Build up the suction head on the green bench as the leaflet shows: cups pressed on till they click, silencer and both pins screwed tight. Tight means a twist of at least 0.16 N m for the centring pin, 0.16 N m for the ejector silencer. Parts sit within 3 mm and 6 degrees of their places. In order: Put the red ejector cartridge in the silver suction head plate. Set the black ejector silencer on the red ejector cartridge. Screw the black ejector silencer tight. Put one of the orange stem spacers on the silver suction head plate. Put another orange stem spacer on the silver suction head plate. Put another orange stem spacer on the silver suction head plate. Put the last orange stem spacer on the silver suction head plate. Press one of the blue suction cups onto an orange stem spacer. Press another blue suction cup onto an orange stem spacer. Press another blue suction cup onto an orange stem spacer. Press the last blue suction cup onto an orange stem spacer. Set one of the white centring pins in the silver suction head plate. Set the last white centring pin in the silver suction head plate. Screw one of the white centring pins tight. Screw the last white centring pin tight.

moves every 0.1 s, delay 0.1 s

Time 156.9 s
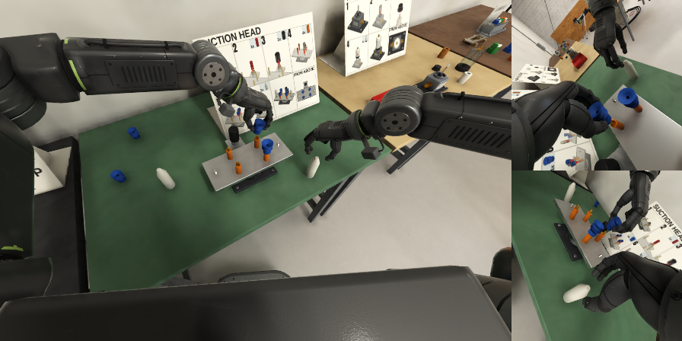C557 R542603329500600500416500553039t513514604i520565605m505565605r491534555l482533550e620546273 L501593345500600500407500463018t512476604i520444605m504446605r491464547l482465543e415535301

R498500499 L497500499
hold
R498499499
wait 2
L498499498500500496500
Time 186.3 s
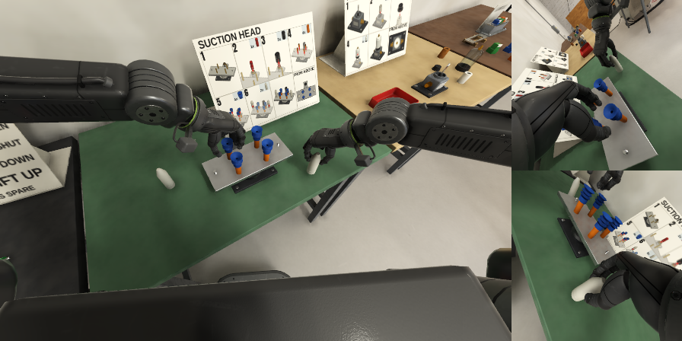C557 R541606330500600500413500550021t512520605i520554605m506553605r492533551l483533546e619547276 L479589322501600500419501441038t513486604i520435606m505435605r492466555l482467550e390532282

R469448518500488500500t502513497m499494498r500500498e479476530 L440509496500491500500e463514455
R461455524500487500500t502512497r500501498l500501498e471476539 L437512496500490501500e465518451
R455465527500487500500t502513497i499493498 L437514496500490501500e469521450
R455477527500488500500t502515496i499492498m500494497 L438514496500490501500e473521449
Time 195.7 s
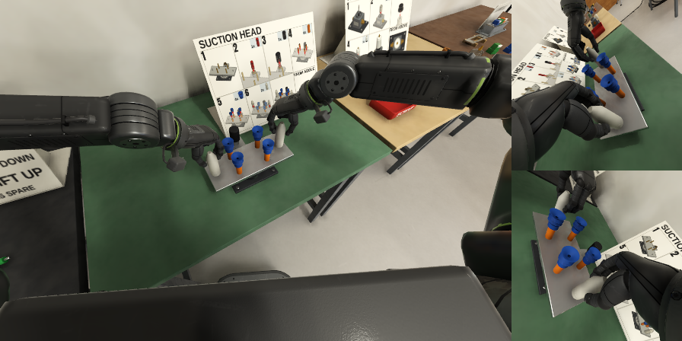C557 R517598345499600500408499539024t513520605i520557606m505555605r492536547l482535543e601540298 L471597320500600500432500427026t513483604i521443606m505447606r492464547l482465543e386537278

Rm500497499 Lt500495500i499501500m500501499r500502508l501502507
Rt500501500m500496499 Lt500495499i499503499m500504499
Rt500501500i500496500 Lt500490499i499507499m500506499r500501504l500501503
Rm500495499 Lt501488497i499508498m500509497r500499498l500500498
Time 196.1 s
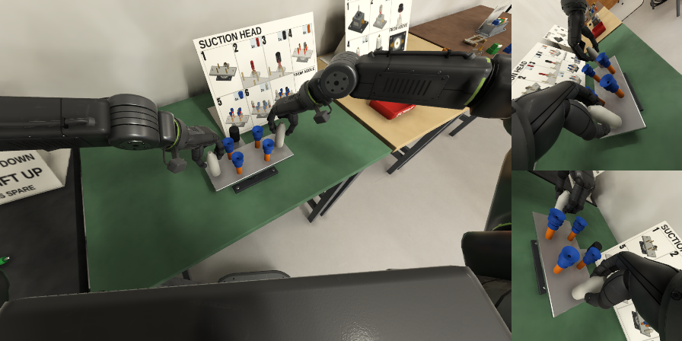C557 R517598345499600500408499539023t512521605i520557606m505556605r492536547l482535543e601540298 L472597320500600500432500427025t513481604i520442605m505444605r492466554l482467548e386537278

Ri499495499 Lt501487497i499508498m500509497r500500497
Rm499495499 Lt500492498i500505499m500507498
R501500498500503500500 L501499498500503500500t500491498i499506499r500500498l501499498
R501500498500520499500t501502500i499495499m499494498 L500499498500516501500t501490497m499508497r500500498
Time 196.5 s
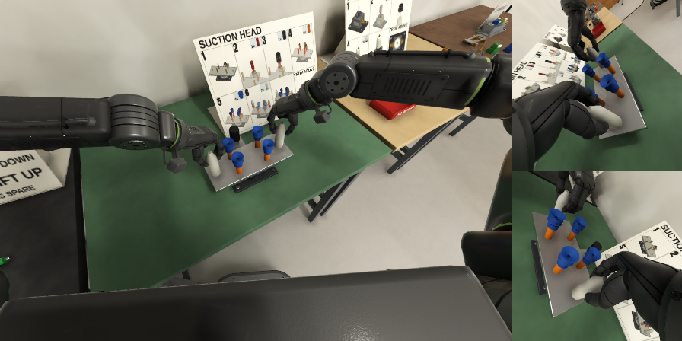C557 R517598345499600500408499539023t512521605i520556606m505555606r492536547l482535543e601540298 L472598320500600500432500427021t513478604i520444605m506446605r492466552l482467547e387537278

R502500497499540499500 L500500498500531501500t501488497i499507498r500500498l500499498
R501500497500554500500i499495499 L500500498500542500500r500500498l500500498
R500499497500560500500e485488509 L500499499500546499500i499508498r500499498l500500498
R500499497501562501500t500502499i499494498 L500499499500548499500m500509497
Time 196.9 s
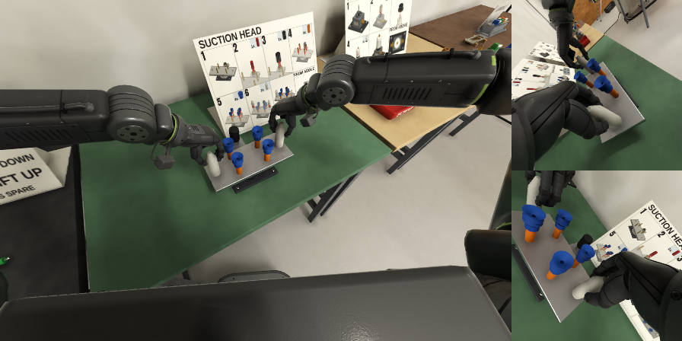C557 R517598345501600499427501569022t513521605i520557606m504554605r492536547l482535543e600536297 L471598320499600499414499449020t514477604i520443605m505446605r492466549l482466544e386537277

R499499497502562500500m501494497e467492521 L500499499500548499500
R498499497502562500500i499493498e453481523 L500499499500549499500
R498499497501559500500t500499500i499497499m501497498e441466520 L499499499500547499500t499493498i500507498m500507497r500499499l500499500
R498499498501547499500t500495500i499503500m501504499r500499502l500500501e445462513 L499499498500539499500t499498499i500502499m500502499r500500499l500499500
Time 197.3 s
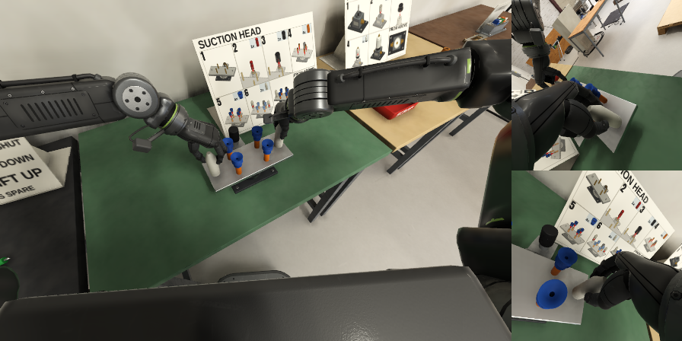C557 R517598345499600499491501600022t513521604i520556605m505554605r492536547l482535543e590532303 L471598320499600500400499502020t514477604i519442605m505446606r492465548l482466543e388542282

R499498498501530499500i499504499m500505499r500499503l500499503e460471506 L499499498500525499500t500501500i500499500m500499500r500501500l500501500
R499498498501503499500i500504499m500506499r500497504l501498504 L499500498500497500500t500501500i500499500m500499500r500501501l500501500
R500498498501479499500i500504500m500504500r500499505l501499504 L499500498500470500500t500502500i500499500m500499500e487492485
R501499498500463499500i501503501m500503501l500500503 L499500498500451501500t500503500i500498500m500498500
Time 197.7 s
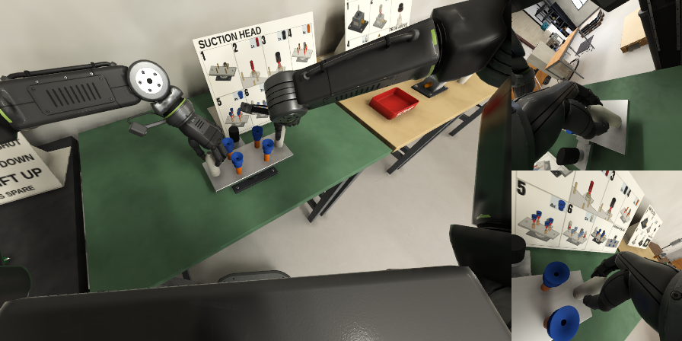C557 R517598345500600500527500596031t513516604i519560604m506560603r492534550l482533546e579522305 L472598320500600500404500528024t514478604i520440605m504443606r492466548l482466543e391544284

R502499499500457500500m500502502r500501503l500500502 L499499498501443500500t500504500i499496500m500497499
R502499499500455500500r500500502 L500499498501441500500e490474481
R502500500501454501500l500500501 L501499497501442499500t500501500m500498499
R502499500501454501500r500500501l500500501e529512486 L503498497500442499500i500501500m500499500
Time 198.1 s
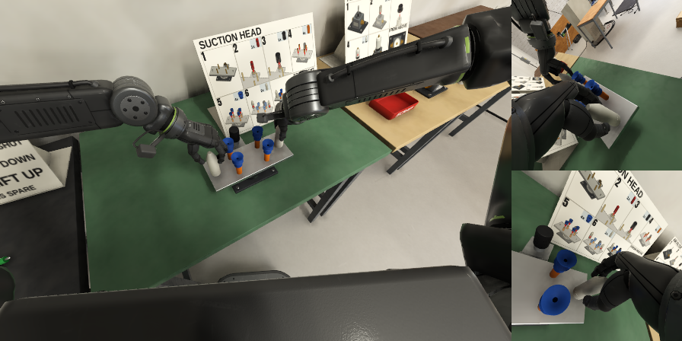C557 R517598345501600499478501598034t513516604i520562605m506563605r492534554l482533549e590524301 L471598321498600500407498464031t514481604i519436606m504440605r492466548l482466543e387536278

R502499500500454501500e526518489 L503498497501442498500t499501501m500498501r500500503l501501502
R501499500500454501500 L503497499502441499500i501501500l500501504
R501499500500454501500t500503500i500497500m500497500 L503498500503441499500t499499501i501503500m501503500r500500507l500501506
R501499501501455501500t500505500i500494500m500494500 L503498500502441499500t499495500i501505500m501506499l500500505e536484533
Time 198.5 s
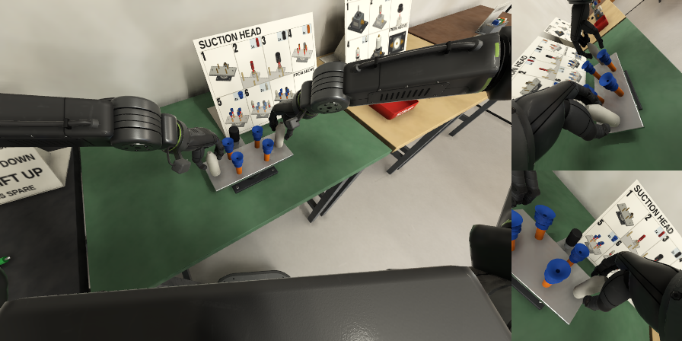C557 R517598345501600499436502577034t513516604i520562605m506563605r492534555l482533550e596528298 L471598320499600498443498418032t513482604i519437606m504438606r492466551l482467545e388534280

R500498501501456502500t500505500 L502498500502443499500i500506500e549469534
R500498500500464502500t500504500i500499500m500495500 L501498500502455501500t500498500i500501500m500501500e548463527
R500498499500476502500t500501500i500497499m500499499 L501498499502472501500t501494499i499502499m500502499r500500499e536471516
R500499498500500501500t500504499i499495499m499497499 L500499499501502501500t502488497i499504498m500505498r500500497l500500498
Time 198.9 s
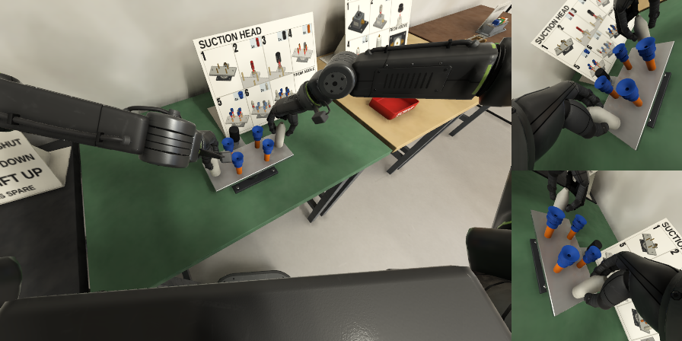C557 R518598345501600500407501536025t513521604i520559606m506557606r492534555l482533550e599534298 L472598320501600499504499400024t512479605i520442606m505443605r492466556l482467550e401527290

R499499498500522500500t501510497i499492498m499495497r500500497l500500498 L499499499500529501500t502485496i499506499m500507498l501500498
R499499497500537500500t501512497i499490498m499493498l501500498e497478495 L498499499500548501500i500505499
R499499497500543500500e496482497 L498499499500556500500t500486496i500505499m500507498r500500498l501500498
R499499497500545500500t502512497i498490498m500493498r500500498l501500498 L498499499500559500500r500500498e465512469
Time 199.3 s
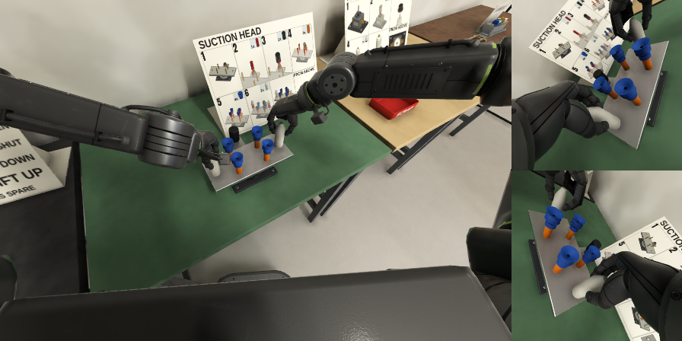C557 R518598346501600500412501548021t512524604i520558605m505556605r492534553l482533548e598532298 L472598320500600499485499401021t514477604i520444605m505444605r492466553l483467548e399525287

R499499498501546501500i498491498r500500498 L498499500500559500500r499500498l500500498e472515476
R499499498501546501500t503511497r500500498l500500498 L498499500501559499500t498487496r499500498l500500498e481517485
R499498499502545501500r500500498l500500498 L498499501501557498500e489520495
R499499499501545500500 L498499502501557498500i499507498r500500498l500500498
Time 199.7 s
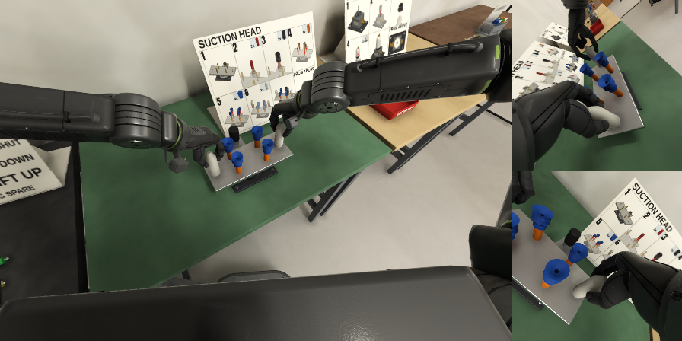C557 R517598345500600499449501586020t512524604i520558606m505556605r492534551l483533546e596528298 L471598320498600498426497433020t514476604i520443605m506443605r492466551l482467546e389528278

R498499499501546500500t502510497m500494498r499500498l500500498e468493517 L499499502500558498500
R498499499501546500500r499501498e462490517 L499499501500559498500
R498499499501545499500t501508498i499493499m500496499e455482515 L500499501500558498500t497491498i499506499m499507498r500499499l500499499
R498499499500537499500t501503499i500498499m500499499r500500501l500500501e457478510 L500499501500548498500t499497499i500502499m500503499r500499500l500499500
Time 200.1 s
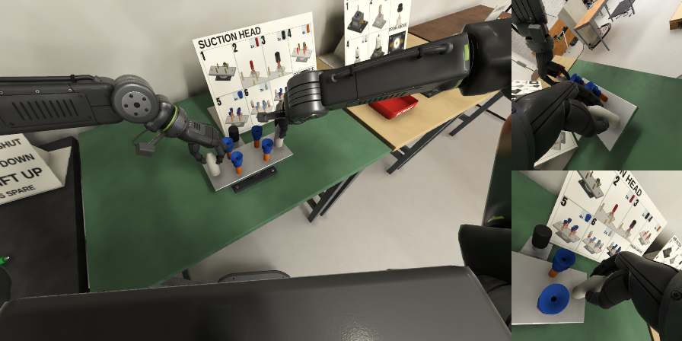C557 R517598345499600499499501600020t512524604i520557606m505555605r492534548l482533544e586526304 L471598321498600500400498493020t515476604i520443605m506443605r492466549l482467544e388537281

R498499499500528499500t501500500i500501500m500501500e464477505 L500498501500534498500t500501500i500499500m500499500r500500501l500500501
R499498499501517500500t501499500i500502500m500501500 L500499500500519499500t500501500i500499500
R499498499t501499500i500503500m500502500r501500500 Lt500502500i500499500m500498500
Rt501499500i500503500m500502500 Lt500503500i500499500m500498500
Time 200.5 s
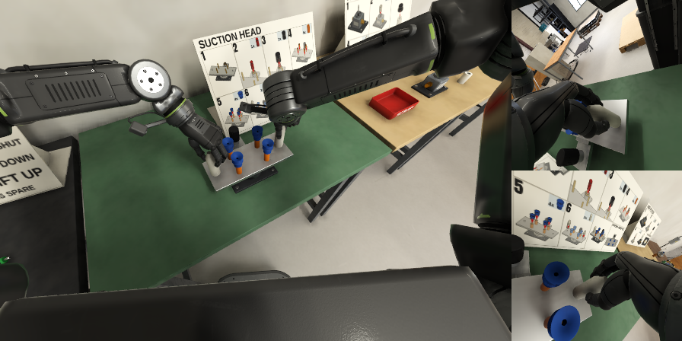C557 R517598345500600500535500594024t511522604i520558606m505557605r492534549l482533545e575519306 L471598321500600500407500538024t515477604i521440605m506441605r492466549l482467545e394541287

Rt501497500i500504500m500504500 L500499499t500504500i500498500m500497500
Li500498500
Rm500503500r499500502l500500501 Lt500502500
R501500500500490500500t500498500r499499503l500500503 L500500499500490500500t499502500i499500500r500500502l500500501
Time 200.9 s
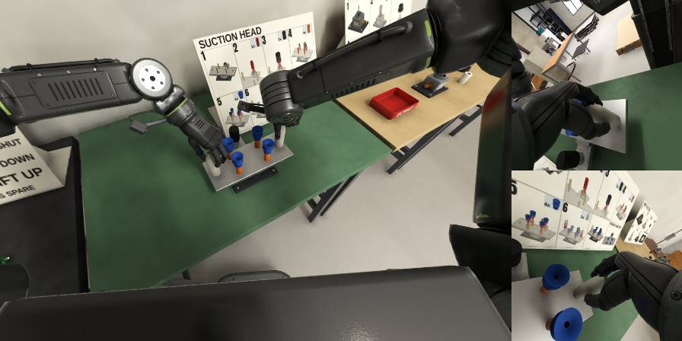C557 R517598345500600500537500593031t512519604i520563606m505561605r493534549l482533545e574519306 L471598321500600500408500540030t515481604i521438605m506438605r492466550l482467545e394541288

R501500500499468500500e525501491 L500500498500468500500t498502500l501501502
R501499499499449500500r500499503l500500503e544510486 L500500497500449500500l501501502
R502498498500439500500i500499500l501499502 L501499497500439500500r500500502l501501502
R503499498501438500500t500499501r500500502l500500501e552525482 L502498497500438499500
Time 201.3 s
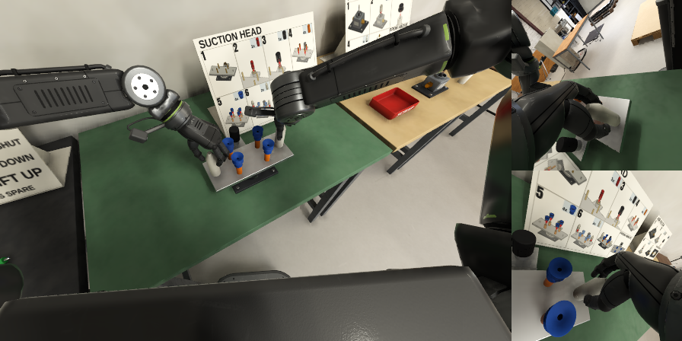C557 R517598345500600499509501600033t512518604i520563606m505562605r492533552l482533548e581520303 L471598320499600500401499512032t513482604i520438605m506438605r492466552l482468547e390539283

R503500499501439501500l500500501 L502498497500441499500r500500502l500500501e496478487
R503500500500441501500l500500501e529517487 L502498497500443499500r500500502e497498495
R502499502500444501500r500501501 L502498498501444499500t500501500l500500501
R500498502501445502500e517535499 L502498500502444499500
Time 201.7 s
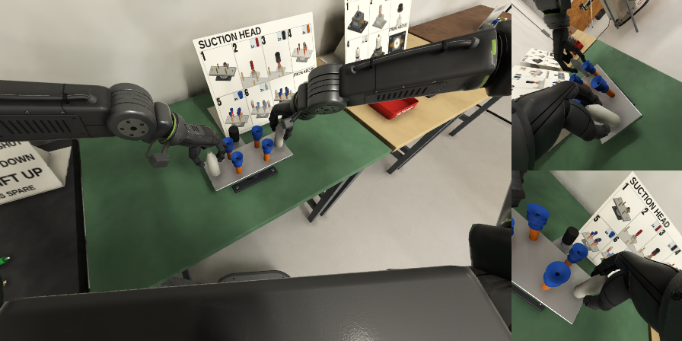C557 R517598345502600498441502581033t512516605i520562606m505562605r492533554l482533549e594526298 L471598320498600498417498445032t513483604i520438605m505438605r492466554l482468548e387532278

R500497502501445502500e513549505 L502498500502444499500r500500501
R501498501500440502500r500500501 L503498500502440499500l500499501e534486532
R502499501499435502500t500504500i500496500m500497500 L503499500501435500500t500498500i500502500m500503500e556464538
R500499500499431503500t500506500i500494500m500495500 L502499500501431501500t500496500i500505500m500506500l500499501e576445537
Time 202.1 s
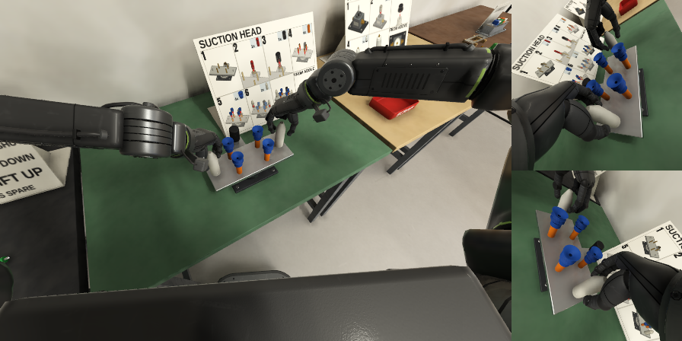C557 R518598346503600500404503528033t512517605i520562606m505562605r492534555l482533550e599538299 L472598320500600498469498405033t513483604i520438605m505438605r492466555l482468549e392533284

R498499499499432503500t500506500i500498500 L501498500501432502500e586439528
R498499499499446503500t500502499i499496499m501500500e463510522 L500498500502446503500t500496500i500505500m500502499e574450516
R499499498500468502500t501505498i499495498m500499499r500500499 L499497499502467503500m500500499e553464504
R500498498500505500500t501509497i499492498m500496498r500500497l500500498e502493499 L499498498501504502500t500501500i500500499m500502499e521470489
